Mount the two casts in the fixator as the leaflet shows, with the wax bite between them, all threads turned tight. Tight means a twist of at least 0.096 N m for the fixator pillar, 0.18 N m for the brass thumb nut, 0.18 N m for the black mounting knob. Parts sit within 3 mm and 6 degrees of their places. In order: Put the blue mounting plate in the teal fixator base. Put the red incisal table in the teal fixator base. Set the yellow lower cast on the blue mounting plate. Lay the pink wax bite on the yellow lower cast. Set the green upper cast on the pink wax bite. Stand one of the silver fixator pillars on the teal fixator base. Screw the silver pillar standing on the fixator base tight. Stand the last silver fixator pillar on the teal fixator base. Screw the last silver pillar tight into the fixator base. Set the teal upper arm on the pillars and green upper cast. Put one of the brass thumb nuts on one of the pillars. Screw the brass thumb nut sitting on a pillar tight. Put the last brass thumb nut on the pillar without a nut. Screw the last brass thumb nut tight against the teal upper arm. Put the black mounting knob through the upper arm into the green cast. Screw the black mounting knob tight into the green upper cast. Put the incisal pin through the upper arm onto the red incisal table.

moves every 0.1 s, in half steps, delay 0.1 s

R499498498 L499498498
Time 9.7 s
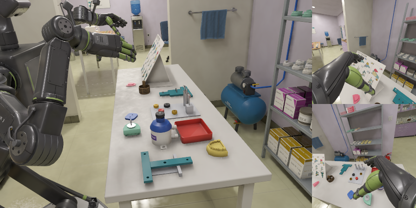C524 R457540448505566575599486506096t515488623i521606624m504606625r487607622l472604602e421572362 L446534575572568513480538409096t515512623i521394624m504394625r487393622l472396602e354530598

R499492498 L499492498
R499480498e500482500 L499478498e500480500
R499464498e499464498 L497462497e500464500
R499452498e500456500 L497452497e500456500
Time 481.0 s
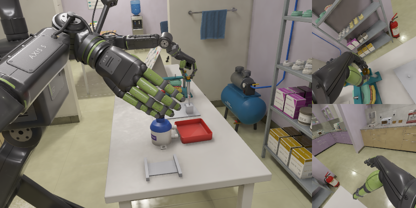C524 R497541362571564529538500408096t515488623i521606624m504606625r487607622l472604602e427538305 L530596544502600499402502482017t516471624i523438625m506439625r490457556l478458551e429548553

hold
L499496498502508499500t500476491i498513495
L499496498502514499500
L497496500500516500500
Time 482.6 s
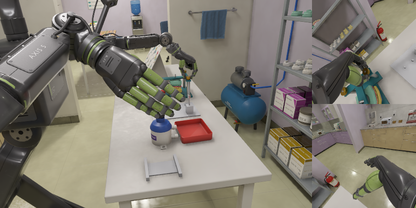C524 R497541362571564529538500408096t515488623i521606624m504606625r487607622l472604602e427538305 L530597544502600500400502508017t515471624i524439625m507439625r490457556l478458551e430549553

hold
L497496500500508500500
L497496500500514500500
L499496498502516499500e507496497
L499496498502516499500
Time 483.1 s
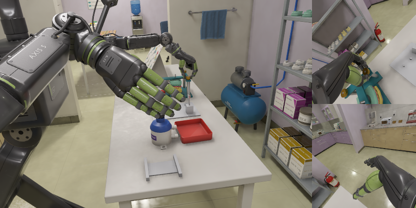C524 R497541362571564529538500408096t515488623i521606624m504606625r487607622l472604602e427538305 L530597544502600499401502514017t515471624i524439625m507439625r490457556l478458551e430549553

hold
hold
hold
L497494500500508500500t501468487i497516494m499515493
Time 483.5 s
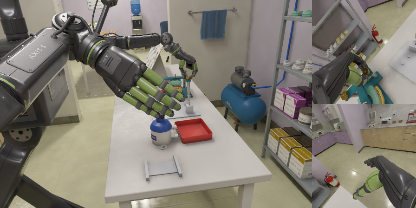C524 R497541362571564529538500408096t515488623i521606624m504606625r487607622l472604602e427538305 L530597544502600500402502519017t515471624i524439625m507439625r490457556l478458551e430549552

L497494500500516500500t501468486
L499496498500516500500m498516492
L497496497500514500500
L497496500500510500500
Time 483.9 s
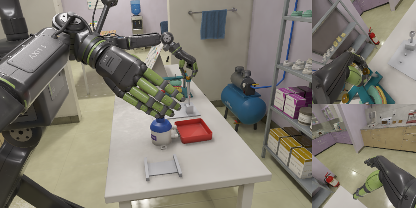C524 R497541362571564529538500408096t515488623i521606624m504606625r487607622l472604602e427538305 L530597544502600500404502529016t516470624i524439625m505439625r490457556l478458551e431549552

hold
hold
L499496498502508499500
L499496498502514499500
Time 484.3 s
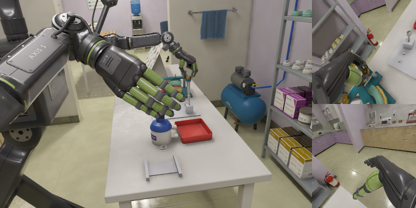C524 R497541362571564529538500408096t515488623i521606624m504606625r487607622l472604602e427538305 L530597544502600500405502532016t516470624i524438625m504440625r490457556l478458551e432550551

L499496498500516500500
L499496498500516500500t499468486i497517493m501514493
hold
hold
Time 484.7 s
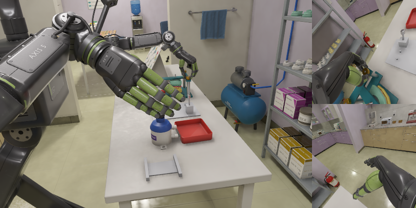C524 R497541362571564529538500408096t515488623i521606624m504606625r487607622l472604602e427538305 L530597544502600500409502542016t517470624i523438625m504440625r490457556l478458551e434550550

Lt497468486i498518493
hold
L497496500499502498500
L497496500500508500500
